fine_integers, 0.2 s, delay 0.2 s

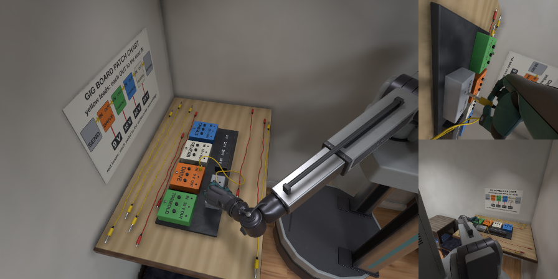R 614 372 123, 27 -89 -38, 96 29 0, 0, tips 18 36 104, 19 59 104, 7 33 70, -8 29 64, -17 31 56. Base. Camera 463 849 902, 24 -65 -72, -94 -34 -1
61419,37217,12345,12195,16503,-8275,0,1805,3593,10366,1934,5921,10412,673,3258,6974,-766,2891,6406,-1698,3119,5643,0,0,0

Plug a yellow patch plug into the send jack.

61430,37292,11741,11997,16199,-8430,0,1814,4004,10086,2041,5241,9977,672,3266,6975,-789,2912,6318,-1653,3124,5719,0,0,0
